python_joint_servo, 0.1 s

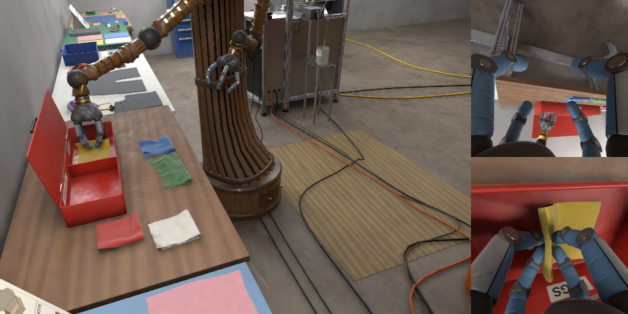R joints -49 -53 118 47 59 -72 -12, -97 -997 888, 23 -16 -96, 13 -97 20, 18, tips 0 -19 178, 18 -1 178, 0 18 178, -19 1 178. L joints -32 -20 -45 126 5 -80 -76, 55 -262 959, -13 -58 -81, 81 41 -42, 99, tips 0 60 179, 59 0 179, 0 -59 179, -60 0 179. Torso joints 531. Base. Camera 1195 -1753 1599, -50 70 -51, 83 56 -3
right.servo_j([-0.863, -0.917, 2.055, 0.814, 1.032, -1.257, -0.207])
right.gripper.move(0.018)
right.move_thumb(0.000, -0.019, 0.178)
right.move_index(0.018, -0.001, 0.178)
right.move_middle(0.000, 0.018, 0.178)
right.move_ring(-0.019, 0.001, 0.178)
left.servo_j([-0.551, -0.348, -0.778, 2.198, 0.079, -1.394, -1.334])
left.gripper.move(0.099)
left.move_thumb(0.000, 0.060, 0.179)
left.move_index(0.059, 0.000, 0.179)
left.move_middle(0.000, -0.059, 0.179)
left.move_ring(-0.060, 0.000, 0.179)
torso.move(0.531)
base.move(0.000, 0.000, 0.000)

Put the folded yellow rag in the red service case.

right.servo_j([-0.873, -0.929, 2.042, 0.803, 1.018, -1.270, -0.191])
right.gripper.move(0.028)
right.move_thumb(0.000, -0.023, 0.179)
right.move_index(0.023, 0.000, 0.179)
right.move_middle(0.000, 0.022, 0.179)
right.move_ring(-0.023, 0.001, 0.179)
left.gripper.move(0.100)
left.move_index(0.060, 0.000, 0.179)
left.move_middle(0.000, -0.060, 0.179)
